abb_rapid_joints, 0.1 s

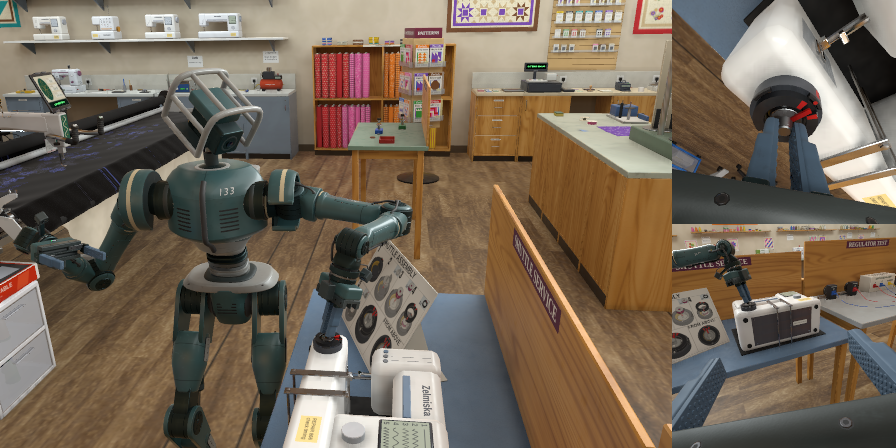R joints -9 32 42 129 -61 81 -54, 333 -266 350, 44 90 -7, 89 -42 18, 110. L joints 69 76 -63 103 -84 80 152, 459 364 237, 21 -26 -94, 80 60 1, 12. Torso joints 405. Base. Camera 1564 464 894, -94 -7 -34, -6 100 -2
T_ROB_R: MoveAbsJ [-9.1,31.7,41.9,128.7,-60.8,81.2,-54.0], vmax, fine, tool0;
T_ROB_R: g_MoveTo 110.0;
T_ROB_L: MoveAbsJ [69.2,76.5,-63.4,102.8,-84.5,79.8,151.8], vmax, fine, tool0;
T_ROB_L: g_MoveTo 11.7;
Set_torso [404.9];
Set_base [0.0,0.0,0.0];

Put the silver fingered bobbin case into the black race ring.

T_ROB_L: g_MoveTo 26.7;
